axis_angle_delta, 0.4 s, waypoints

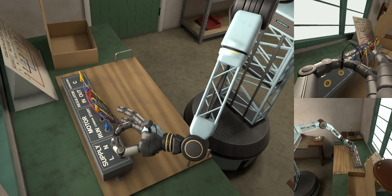R 975 169 108, 65 -72 -22, -74 -67 3, 5, tips 0 -17 158, 30 94 176, 0 10 160, -30 94 176. Camera 1213 660 847, -42 -57 -71, -84 53 7

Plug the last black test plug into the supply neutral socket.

position: 0.1 0.1 -1.3; rotation: -0.83 0.05 -0.55 2.2; gripper: 0.0; thumb: 0.0 0.8 -0.4; index: 0.0 0.0 0.0; middle: 0.0 -1.2 -0.7; ring: 0.0 0.0 0.0
